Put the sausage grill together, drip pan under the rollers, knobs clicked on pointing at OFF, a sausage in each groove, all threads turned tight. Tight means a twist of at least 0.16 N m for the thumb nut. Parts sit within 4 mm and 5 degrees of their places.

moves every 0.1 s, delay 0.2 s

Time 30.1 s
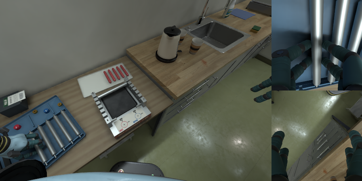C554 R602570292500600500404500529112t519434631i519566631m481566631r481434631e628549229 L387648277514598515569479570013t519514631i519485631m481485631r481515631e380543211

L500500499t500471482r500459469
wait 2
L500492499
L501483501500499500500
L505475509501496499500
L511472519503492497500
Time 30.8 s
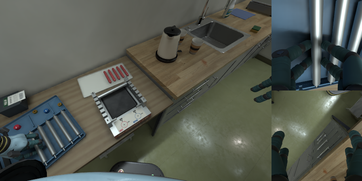C554 R602570292500600500404500529112t519434631i519566631m481566631r481434631e628549228 L387646277514598515569479570012t519513630i519485631m481485631r481514630e381542210

L520470532505487496500
L526470542506483495500e496509506
L530471549508481494500
L530471551509480494500
L531471552509479495500
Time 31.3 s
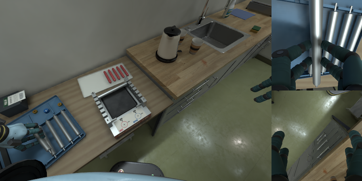C554 R602570292500600500404500529112t519434631i519566631m481566631r481434631e628549229 L393635287515596522558473577012t519513630i519485631m481485631r481514630e381542210

L532471551509479495500
L533471551510479496500
L535470549511479496500e489515536
L538469547511479497500e490516544
L542469543511479498500
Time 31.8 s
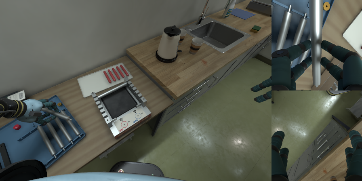C554 R602570292500600500404500529112t519434631i519566631m481566631r481434631e628549229 L408621312512591540527458587012t519513630i519485631m481485631r481514630e375548224

L546471539511479499500
L549473535511479499500t500472484i500543466m500544465r500459470
L552480530511479499500
L555490523511479500500
L558504516511479501500
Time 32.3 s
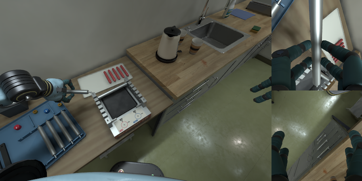C554 R602570292500600500404500529112t519434631i519566631m481566631r481434631e628550228 L427609331498583555499444583012t519513630i519485631m481485631r481514630e374553252

L560515510511479502500
L562524505511479502500e563525587
L563529501510479502500e574528577
L561530500510480503500e582521566
L556529499509482503500e584512552
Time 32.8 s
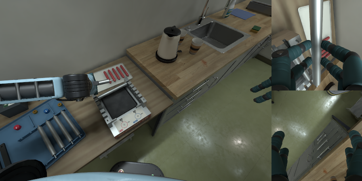C554 R602570291500600500404500529112t519434631i519566631m481566631r481434631e628549228 L452614337476573564475432569012t519513630i519485631m481485631r481514630e395562289

L544522499507486503500e572503536
L531515498505491502500e552500521
L517507498e529498510
L507503498501498500500
hold
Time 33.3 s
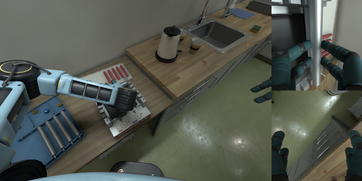C554 R602570291500600500404500529112t519434631i519566631m481566631r481434631e627549228 L471624338458564564465423554012t519513630i519485631m481485631r481514630e422565305

hold
hold
L499503500499501500500
L498507500499502501500e501497501
L498511500e505496502
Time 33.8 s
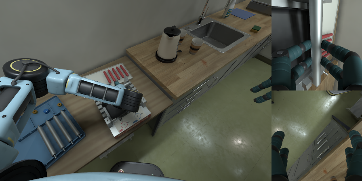C554 R602570291500600500404500529112t519434631i519566631m481566631r481434631e627550228 L473625337457564564464423553012t519513630i519485631m481485631r481514630e424565305

L499513500e507494503
L499513499e507498502
L499511499t500479489i500536477m500537476r500467480e506497502
L499507499t500492497i500514494m500514494r500488495e505495502
Lt500501500i500499500m500499500r500501500e505494502
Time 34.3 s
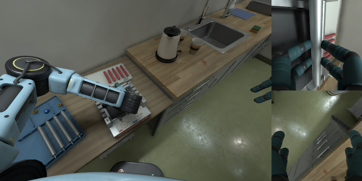C554 R602570291500600500404500529112t519434631i519566631m481566631r481434631e627550228 L472630338457564564466423554012t519513630i519485631m481485631r481514630e426564306

L499501499t500503500i500497500m500497500r500503500
Lt500503500i500497500m500497500r500503500
hold
hold
Lt500501500m500498500r500501500
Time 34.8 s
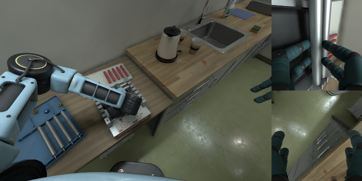C554 R602570291500600500404500529112t519434631i519566631m481566631r481434631e627550228 L472631338458564564466423554020t519517630i519481631m481481632r481518630e427562307

Lt500502501r500502501
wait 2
L502493495t500501500r500501500e505492502
L504486492e506484503
L504476493499502500500e503476503
L500468497498503499500t500502500i500498500m500499499r500502500
L494457506497506498500
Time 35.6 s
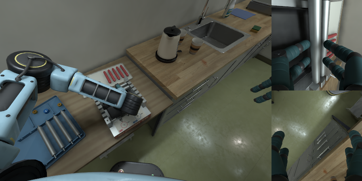C554 R602571291500600500404500529112t519434631i519566631m481566631r481434631e627550227 L473629336458564564466423554023t519520631i519480631m481479632r481520631e428558307

L489448514496509498500i500498500
L485442520495511497500m500499500
L483439521495512497500
L480438520495513497500
L476439516495514498500
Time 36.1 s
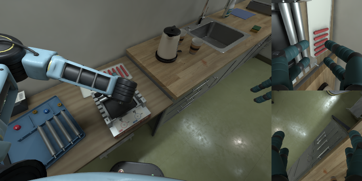C554 R602570291500600500404500529112t519434631i519566631m481566631r481434631e627550228 L470608341468569564470428563027t519522631i519478631m481478631r481522631e414543302

L467444509494515498500e450480461
L458450500493516498500
L449460489493516498500
L443471479493515499500
L441484472493514499500
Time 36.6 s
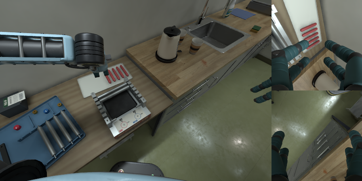C554 R602571291500600500404500529112t519434631i519566631m481566631r481434631e627550228 L458584346485577563483436575027t519522631i519478631m481478631r481522631e391537284

L441493467493513500500
L442498465493513500500
L442500464493512501500
L442501463493512501500
L442503462493512501500e498540436
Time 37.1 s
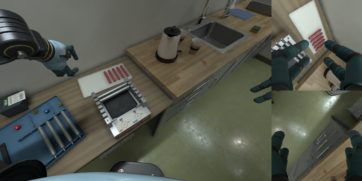C554 R602570291500600500404500529112t519434631i519566631m481566631r481434631e628550228 L433578333499583556500444583027t519522631i519478631m481478631r481522631e374550252

L443506461493513501500
L445511461492514501500
L448518461492514502500
L451525460491515503500
L457533459491516504500e518521460
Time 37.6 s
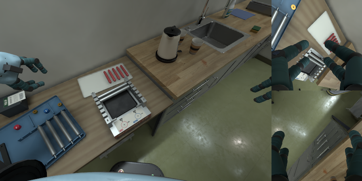C554 R602570292500600500404500529112t519434631i519566631m481566631r481434631e628549228 L408580317509587548517451586027t519522631i519478631m481478631r481522631e376566226

L462540460491517504500e519518464
L471548462491517504500e519513467
L479554465491516504500e518507469
L488557468492515504500e517503474
L495559471492515504500e514498476
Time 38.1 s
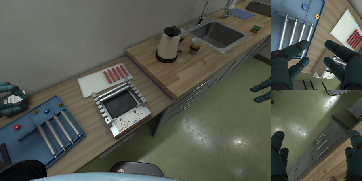C554 R602570292500600500404500529112t519434631i519566631m481566631r481434631e628550229 L392596300516593534540463584027t519522631i519478631m481478631r481522631e384573209

L502561475493514504500e508485480
L506562478494513504500e500470486
L508560480495512504500e493460494
L509555482496511504500e489461503
L508543486497509503500e490474508
